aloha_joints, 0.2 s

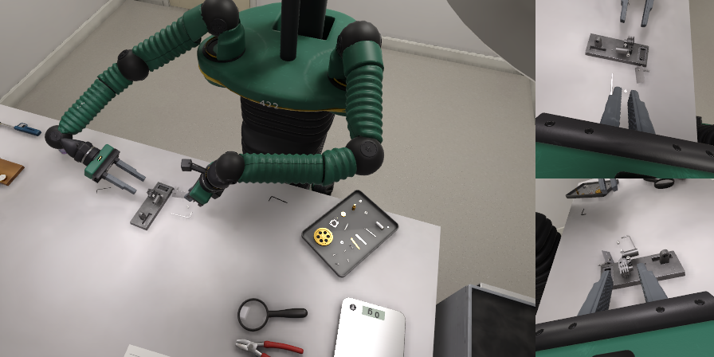R joints 70 116 91 46 126 -97 -114, 461 -361 66, 4 86 -50, 100 -4 0, 41. L joints 23 107 90 95 88 -60 -28, 470 -152 126, -4 -57 -82, -100 9 -1, 13. Torso joints 686. Base. Camera 893 231 985, -53 -18 -83, -33 95 0
[0.406, 1.874, 1.576, 1.653, 1.533, -1.039, -0.487, 0.12, 1.221, 2.022, 1.588, 0.803, 2.195, -1.691, -1.997, 0.37, 0.686, 0.000, 0.000, 0.000]

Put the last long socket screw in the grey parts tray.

[0.406, 1.875, 1.577, 1.652, 1.535, -1.040, -0.488, 0.12, 1.220, 2.023, 1.587, 0.803, 2.194, -1.688, -1.997, 0.37, 0.686, 0.000, 0.000, 0.000]
